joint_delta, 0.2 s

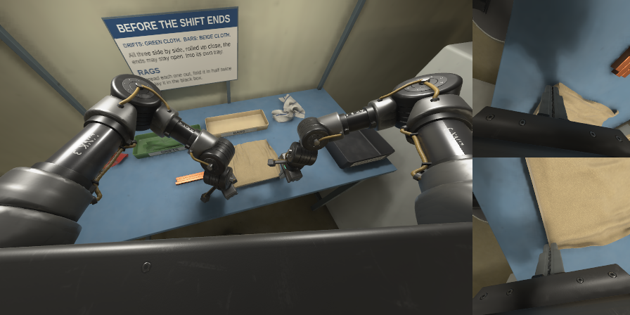R joints 86 33 -123 117 -54 -24 67, 424 -226 28, 11 6 -99, 98 18 11, 2. L joints 85 -2 -123 114 -58 -30 -42, 376 15 27, 19 -12 -98, 89 45 11, 1. Torso joints 837. Base. Head -3 57. Camera 120 -4 669, 54 -3 -84, -5 -100 0

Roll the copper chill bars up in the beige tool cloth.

R494495496509488500516498 L491485499497488511517499 B500500500
